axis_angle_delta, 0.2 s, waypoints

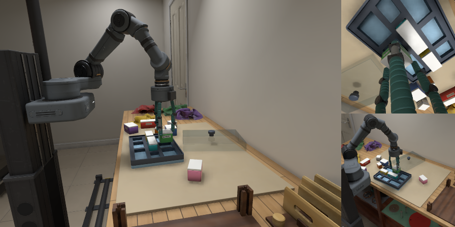R 478 -41 111, 0 -1 -100, -100 -5 0, 68. Base. Camera 356 -935 396, 17 96 -23, 98 -18 -3

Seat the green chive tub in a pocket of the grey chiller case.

position: 0.0 0.1 -1.9; rotation: 0.44 -0.76 0.48 0.7; gripper: 6.0
